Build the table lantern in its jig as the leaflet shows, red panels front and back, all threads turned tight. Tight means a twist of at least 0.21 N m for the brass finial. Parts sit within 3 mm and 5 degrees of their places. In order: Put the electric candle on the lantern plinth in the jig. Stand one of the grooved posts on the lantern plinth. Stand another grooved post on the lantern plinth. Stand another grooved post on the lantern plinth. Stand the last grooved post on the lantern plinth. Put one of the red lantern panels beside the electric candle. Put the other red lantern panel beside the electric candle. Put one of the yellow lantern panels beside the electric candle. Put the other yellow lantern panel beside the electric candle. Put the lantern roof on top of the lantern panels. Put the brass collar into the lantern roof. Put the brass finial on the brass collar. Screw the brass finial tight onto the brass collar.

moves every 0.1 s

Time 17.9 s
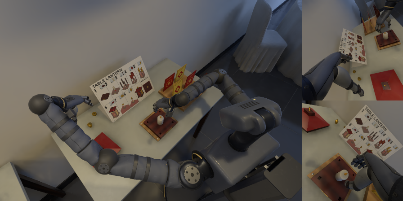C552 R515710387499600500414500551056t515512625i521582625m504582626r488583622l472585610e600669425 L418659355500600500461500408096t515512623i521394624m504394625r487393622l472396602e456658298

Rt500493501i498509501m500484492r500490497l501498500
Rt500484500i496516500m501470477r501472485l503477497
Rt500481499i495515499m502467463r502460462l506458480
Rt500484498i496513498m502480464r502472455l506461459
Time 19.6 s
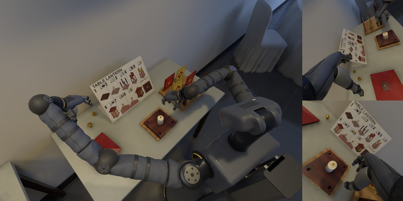C552 R527705397499600500418499557039t515509625i515582626m506543575r490540566l479539560e617666429 L418659355500600500461500408096t515512623i521394624m504394625r487393622l472396602e456658298

R537483531500506499500t500509500i500495500
R537483530500506499500t500508500i500495500
R537483530500506499500t500504499i500491499m500500499r500500499l500500499
R536484531500506500500i500497500r501500500
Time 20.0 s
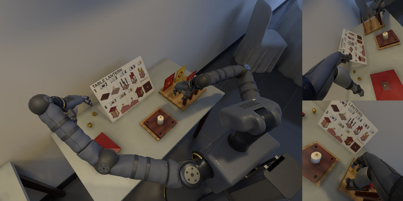C552 R545697412499600500424500565021t515521625i515571626m506543574r490540566l479539560e637664430 L418659355500600500461500408096t515512623i521394624m504394625r487393622l472396602e456658298

R534484529500505500500t500505499i500495499
R531486526500505499500t500501500i500502500r500500501e535496494
R523490519500504499500
R514493512l500500501
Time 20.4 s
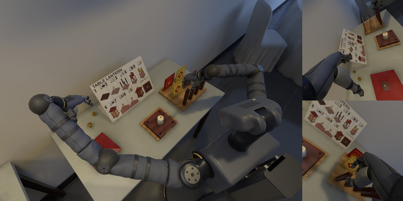C552 R559691423499600500429500571019t515523624i516570625m506543574r490540566l479539559e652663428 L419659355500600500461500408096t515512623i521394624m504394625r487393622l472396602e456658298

R506497506500501500500
hold
R500500500
hold
R500500499t500502500i499498500
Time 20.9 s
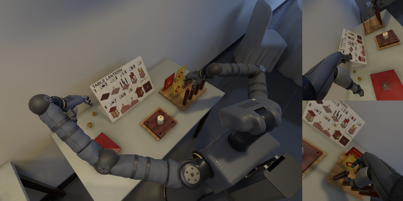C552 R560690425499600500430500571020t515522624i516571625m506543574r490540566l479539560e654663428 L418659355500600500461500408096t515512623i521394624m504394625r487393622l472396602e456658298

R500505499501500499500t500505499i500496499r500500499l500500499
R500510499t500502500i500498500
R500515499t500504499i500495499
R500519500t500499501i500500501l501500500
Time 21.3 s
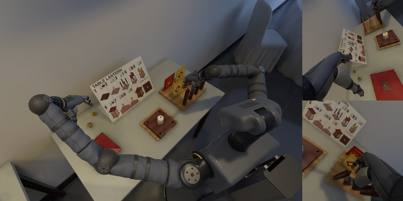C552 R560693424500600501430500571015t515525624i515569625m506543574r490540566l478539559e654665428 L418659355500600500461500408096t515512623i521394624m504394625r487393622l472396602e456658298

R500521500t500503500i500496500
R500519500t500500501i500499501
R500514500t500504500i500495500
R500509500t500504500i500495500
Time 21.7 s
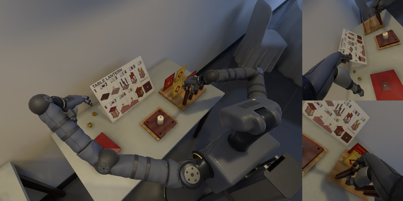C552 R560702424500600500430500571012t515528624i516565626m506543574r490540566l479539559e654669428 L418659355500600500461500408096t515512623i521394624m504394625r487393622l472396602e456658298

R500505500t500505500i500493500
Rt500504500i500494500
Rt500503499i500495498
Rt501510497i502489496m500501498r500500498l500501498
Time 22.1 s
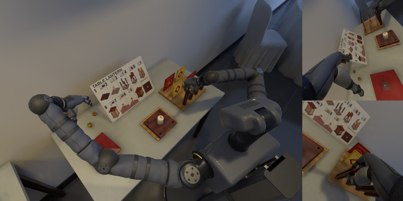C552 R560703424500600501430500571007t515530625i515561626m506543574r490540566l479539559e654669428 L418659355500600500461500408096t515512623i521394624m504394625r487393622l472396602e456658298

Rt501518494i503483493m500500497r500500497l500500497
Rm500500497r500500497l501500497
Rt501512496i502489496m500500497r500500497l501501498
Rm500500497r500500497l501501498
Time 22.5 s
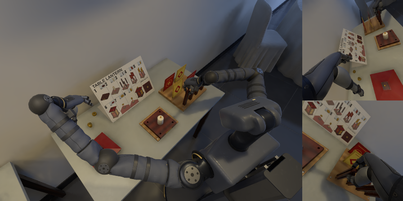C552 R560703424500600500430500571006t515531624i516560625m506544570r490540562l479539556e654669428 L418659355500600500461500408096t515512623i521394624m504394625r487393622l472396602e456658298

Rm500500497r500500497l500500498
Rt501509498i501492498m500500497r500500497l500500498
Rt500507498i500494498m500500497l500500498
Rm500500497r500501498l500501498
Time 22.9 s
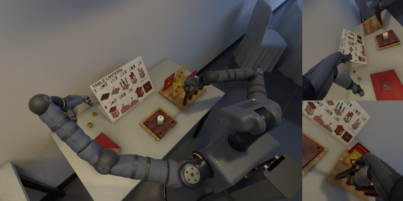C552 R560703424500600500430500571007t515531624i516561625m506544567r490540559l479540553e655669428 L418659355500600500461500408096t515512623i521394624m504394625r487393622l472396602e456658298

R500498500m500500497
R500490500i501493498r500501498l500501499
R498482499
R486480495
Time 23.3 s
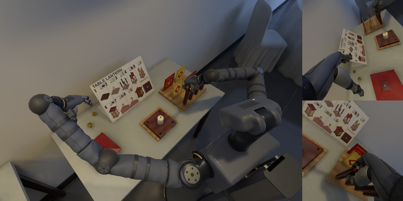C552 R560699424500600501430500571007t515531624i515561625m506544564r490541557l478541551e654668428 L418659355500600500461500408096t515512623i521394624m504394625r487393622l472396602e456658298

R471482491m500501499r499502499l500501500e466484505
R459488488
R452494486500500501500
R450498484
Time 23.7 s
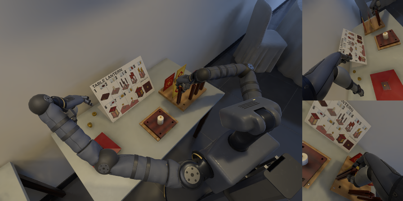C552 R543694420500600500430500571007t515531624i516561625m506545563r490543556l478542551e635662430 L418659355500600500461500408096t515512623i521394624m504394625r487393622l472396602e456658298

R451498482t501508498i501492497
R452498478t501510498i501490497e448491492
R453498475500500501500t501512497i502488496e451491489
R455498472500501502500t501514496i502487496e452493486
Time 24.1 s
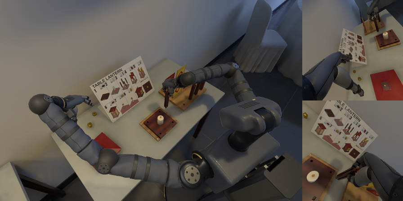C552 R522693411500600500430500571007t515531624i516561625m506545563r490543556l478542551e612659427 L418659355500600500461500408096t515512623i521394624m504394625r487393622l472396602e456658298

R457498470t502515495i503485494e454494483
R459499468t502517495i503483494e454495479
R461499466500500501500e457495477
R463499466
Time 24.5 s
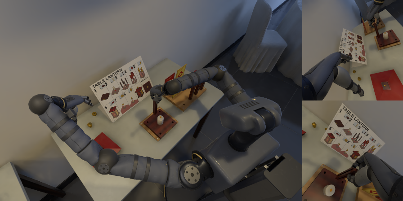C552 R504693397499600500430499572006t515532624i516560625m506545563r490543556l478542551e592657418 L418659355500600500461500408096t515512623i521394624m504394625r487393622l472396602e456658298

R467500469t502513496i502486495l500500499e467492475
R479505479500500501500t502511497i502488496e481491483
R491508491t502513496i502486495e494494493
R498506498t501512496i502488496e500498499
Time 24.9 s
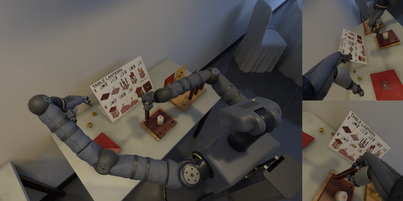C552 R493694387498600500430499572006t516532624i516561625m506545563r490543556l478542550e582653411 L418660354500600500461501408096t515512623i521394624m504394625r487393622l472396602e456658298

R500502500500500501500t500506498i500493498
hold
hold
R500502501499500500500
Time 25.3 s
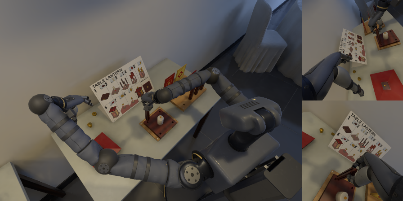C552 R493695387497600500431498572007t515531624i515561625m506545563r490543556l478542550e582653411 L418659355500600500461500408096t515512623i521394624m504394625r487393622l472396602e456658298

R500504502499500499500
R501504501499500499500
R501504500
hold
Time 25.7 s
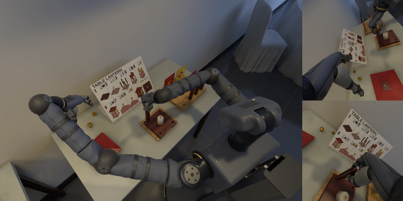C552 R493697388498600499430500572007t515531624i515561625m506545563r490543556l478542550e582655411 L418659355500600500461500408096t515512623i521394624m504394625r487393622l472396602e456658298

R500501500
hold
hold
hold
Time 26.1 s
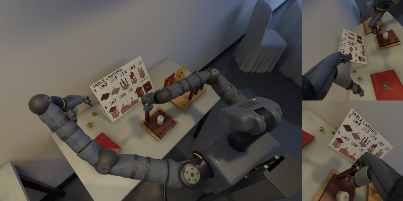C552 R493697388498600499430500572007t515531624i515561625m506545563r490543556l478542550e582655411 L418659355500600500461500408096t515512623i521394624m504394625r487393622l472396602e456658298

R499500499
R498501498
R499504498
R500505499
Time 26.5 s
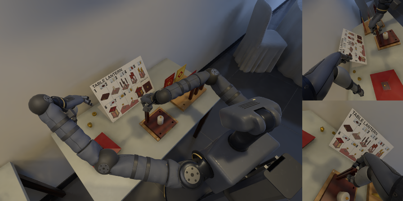C552 R493698387498600499430500572007t515531624i515561625m506545563r490543556l478542550e581655411 L418659355500600500461500408096t515512623i521394624m504394625r487393622l472396602e456658298

R500505500
R500505500
R501505500
R501505500
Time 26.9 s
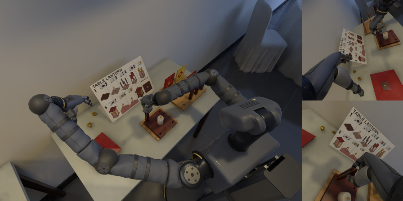C552 R493700387498600499430500572007t515531624i515561625m506545563r490543556l478542550e581657411 L418659355500600500461500408096t515512623i521394624m504394625r487393622l472396602e456658298

hold
hold
hold
R500502500
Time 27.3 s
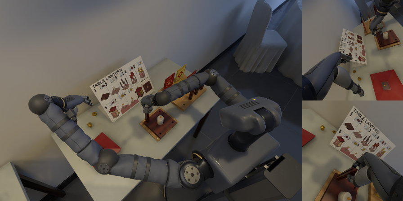C552 R493701387498600499430500572007t515531624i515561625m506545563r490543556l478542550e581657411 L418659355500600500461500408096t515512623i521394624m504394625r487393622l472396602e456658298

R500504500t500505499i501495499
Rt500502500i500498500
R500499500t500499500i500501500
Rt500498500i500502500
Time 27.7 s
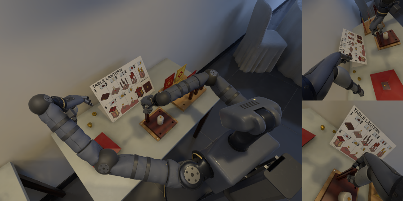C552 R493702387498600499430500572009t515529624i515562626m506545563r490543556l478542550e581658411 L418659355500600500461500408096t515512623i521394624m504394625r487393622l472396602e456658298

Rt500497500i500503500
Rt500496500i499504500
Rt500496500i499506500m500499505r500498503l501498504
Ri500505500m500499504r500497504l501497504
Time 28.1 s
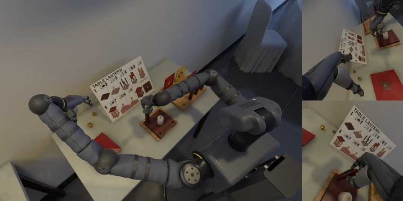C552 R493702387498600499430500572015t515526624i515567626m506544564r490542557l478541551e581658411 L418659355500600500461500408096t515512623i521394624m504394625r487393622l472396602e456658298

Rm500499507r500498507l500499504
Rt500499500m500500504l500500502
R501498500m500501504r500499503l500500502
R501490500m500500502r500500502
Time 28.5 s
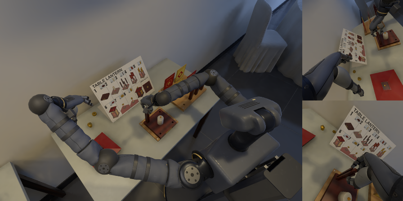C552 R493702387498600499430500572018t515524624i515570626m506544570r490540563l478540556e581657411 L418659355500600500461500408096t515512623i521394624m504394625r487393622l472396602e456658298

R501480500m500500502r500500502l501500502
R501473500m500500502e502480495
R504471503t500498500i500501499m500500502r500500502l501500502e508472496
R518477511m500500502r500500501l500500502e520478507
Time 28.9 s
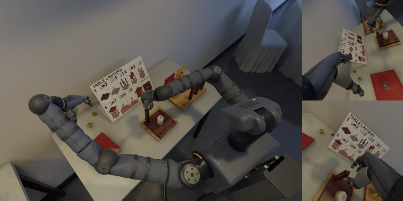C552 R494690388498600499430499572019t515523624i515570625m506544573r490540566l479539558e583649410 L418659354500600500461500408096t515512623i521394624m504394625r487393622l472396602e456658298

R533486521e533489519
R542495527e541498525
R545499529500499499500e544502525
R546501529e546504523
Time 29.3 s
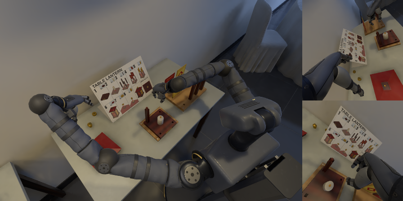C552 R510688398498600499430499571020t515522624i515571625m506544574r490540566l478540559e600647419 L419659355500600500461500408096t515512623i521394624m504394625r487393622l472396602e456658298

R545501528e548505520
R545502528
R545502528
R545502529
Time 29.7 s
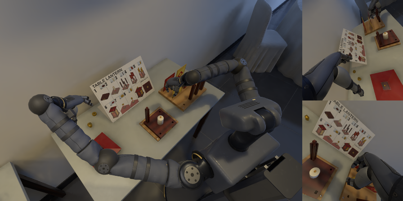C552 R532689412498600499430499571020t515522624i515571625m506544574r490540566l478540559e621651427 L418659355500600500461500408096t515512623i521394624m504394625r487393622l472396602e456658298

R545501529
R545501528501500499500e551507501
R545501528
R545501528500500499500
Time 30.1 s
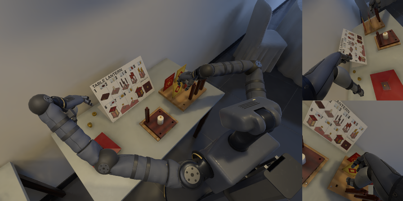C552 R550689423499600500430499571020t515522624i515571625m506544574r490540566l478540559e645655428 L418659355500600500461500408096t515512623i521394624m504394625r487393622l472396602e456658298

R545502528
R543502527
R538501524
R528501517e528505489
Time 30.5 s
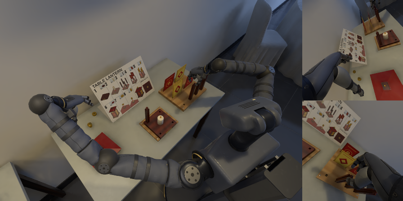C552 R568690434499600500430500571020t515522624i515571625m506544574r490540566l478540559e664661424 L419659355500600500461500408096t515512623i521394624m504394625r487393622l472396602e456658298

R517500511
R507500505
hold
hold
hold
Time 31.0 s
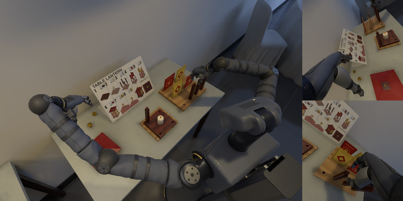C552 R573690437499600500430500571020t515522624i515571625m506544574r490540566l478540559e669662422 L418659355500600500461500408096t515512623i521394624m504394625r487393622l472396602e456658298

R500504500501500499500t500502500i499498500
R499509499501499499500t501504500i500498500
R499515499t500502500
R500519500t501504500i501496500
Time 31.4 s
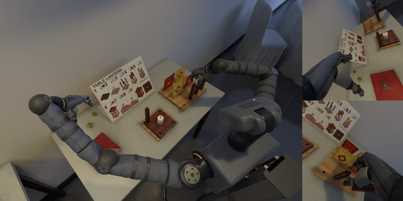C552 R572694437501600500429500571017t515525624i515570625m506544574r490540566l478540559e669663422 L418659355500600500461500408096t515512623i521394624m504394625r487393622l472396602e456658298

R500520500t501510498i501490498m500500497r500500497l501500498
R500519500t500503500i500497500m499500500r501500500l501499500
R500514500t499502501i499499501m500500501r500500501
R500509499t499499500i499501500r500500501l500500501
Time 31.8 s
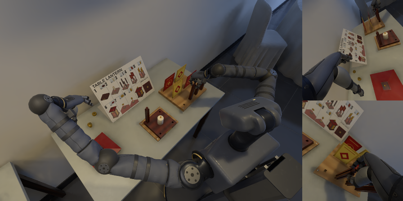C552 R572702437500600500429500571009t515530624i516565625m506543573r490540566l479539559e670666422 L418659355500600500461500408096t515512623i521394624m504394625r487393622l472396602e456658298

R501505500t501509498i501491498m500500498r500501498l500501499
R501502500t502517495i503484495m500500497r500500497l500500497
Rt501517495i502484495m500500497r500500497l501500497
Ri502485495m500500497r500500497
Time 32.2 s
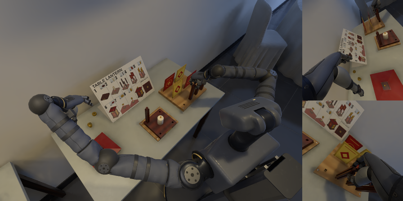C552 R573703437500600500429500571005t516533624i516562624m506544571r490540564l479539557e670667422 L418659355500600500461500408096t515512623i521394624m504394625r487393622l472396602e456658298

Rt501512496i502487496m500500497r500500497l501501498
Rm500500497r500500497l500500498
Rm500500497r500500497l500500498
Rt501510497i501490497m500500497r500500497l500500498
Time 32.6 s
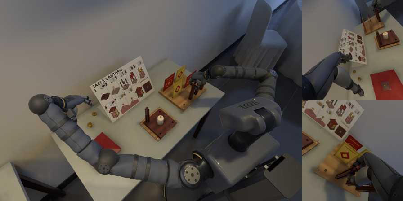C552 R573703437500600500429500571005t515533624i516562624m506544567r490540560l479540554e670667422 L418659355500600500461500408096t515512623i521394624m504394625r487393622l472396602e456658298

Rt501505499i500495499m500500497l500501498
Rm500500497r499501498
Rm500501498l500501499
R500500500t500506498i500493498r500501499l500501499
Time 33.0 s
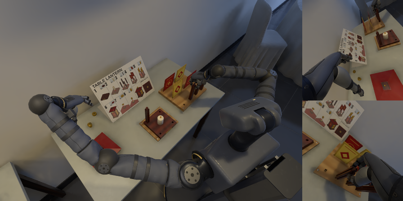C552 R573703437500600501429500571006t516532624i516563625m507544564r490541557l479541552e670667422 L418659355500600500461500408096t515512623i521394624m504394625r487393622l472396602e456658298

R500499500
R500491500i501493498r500502499
R498482499
R487479493
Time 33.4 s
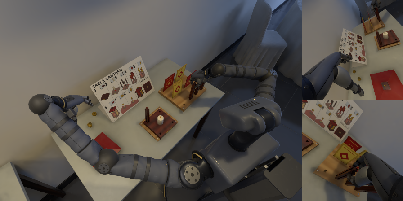C552 R572699437500600500429500571007t515532624i515563625m507545563r490542556l478541551e669666422 L418659355500600500461500408096t515512623i521394624m504394625r487393622l472396602e456658298

R475481487e472485510
R463488482e463483512
R456494478500500501500
R453497476
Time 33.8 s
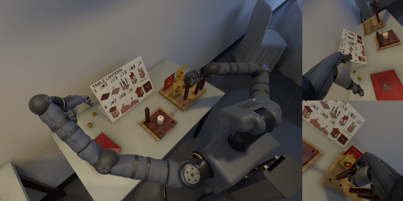C552 R558694429500600500429500571007t515532624i515563625m507545563r490543556l478541551e654659427 L418659355500600500461500408096t515512623i521394624m504394625r487393622l472396602e456658298

R454498477
R454498477500500501500
R454498476e450490500
R454498476500500501500e450489496
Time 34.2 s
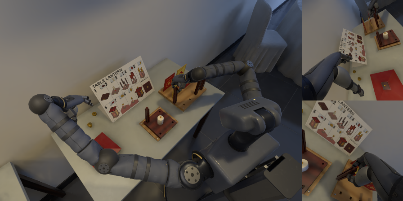C552 R537693419499600500429499571007t515532624i515563625m507545563r490543556l478541551e631655429 L418659355500600500461500408096t515512623i521394624m504394625r487393622l472396602e456658298

R454498477500500502500e451492493
R456499478t501508498i501492498e454495491
R462501480t501509498i501490498e459497490
R475505487t501511497i502489497e474500493
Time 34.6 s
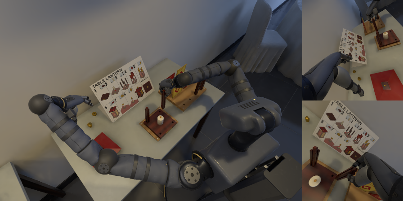C552 R518693410498600500429499571006t515532624i515563625m507545563r490543556l478541551e611653425 L418659355500600500461500408096t515512623i521394624m504394625r487393622l472396602e456658298

R489508494t501512497i502488496
R498506499t501513496i502487495
Ri502487496
Ri502488496
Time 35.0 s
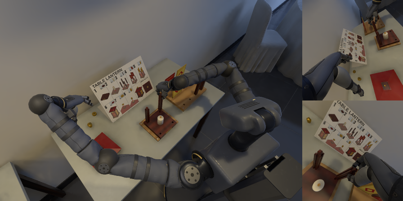C552 R515695408498600500429498571006t515532624i516562625m507545563r490543556l478541551e608653425 L418659355500600500461500408096t515512623i521394624m504394625r487393622l472396602e456658298

hold
R500500499
R500502499500501500500
R500504499
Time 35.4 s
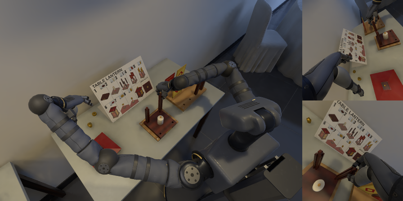C552 R515695408498600500429498571006t515533624i516562625m507545563r490543556l478541551e608654425 L418659355500600500461500408096t515512623i521394624m504394625r487393622l472396602e456658298

R500505499500501500500
R500504500
R500502500
hold
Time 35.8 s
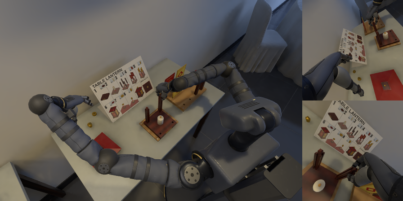C552 R515697408498600500430498572006t515533624i516562625m507545563r490543556l478541551e607654425 L418659355500600500461500408096t515512623i521394624m504394625r487393622l472396602e456658298

hold
R501501500
R501502501
R501503502
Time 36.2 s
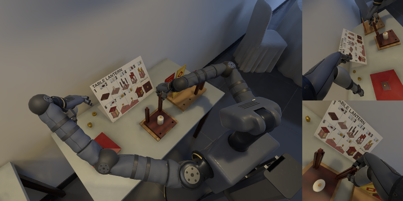C552 R515698408498600500430498572006t515533624i516562625m507545563r490543556l478541551e607655425 L418659355500600500461500408096t515512623i521394624m504394625r487393622l472396602e456658298

R501504501
R501505500
R501505500
R500505500
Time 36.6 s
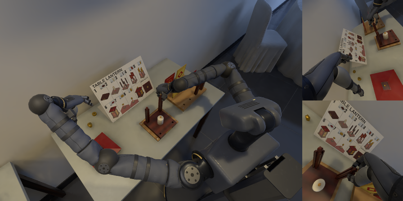C552 R515700408498600500430498571006t515533624i516562625m507545563r490543556l478541551e608656425 L418659355500600500461500408096t515512623i521394624m504394625r487393622l472396602e456658298

R500505500
R500504500
hold
hold
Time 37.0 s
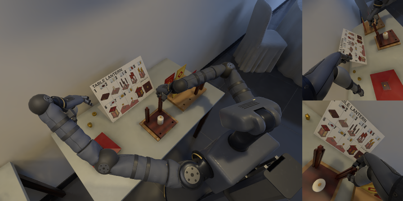C552 R515701408498600500430498572006t515533624i516562625m507545563r490543556l478541551e607657425 L418659355500600500461500408096t515512623i521394624m504394625r487393622l472396602e456658298

hold
R500501500
R500502500t501509497i501490497
Rt500503499i500497499
Rt500499500i500501500
Rt500498500i500502500
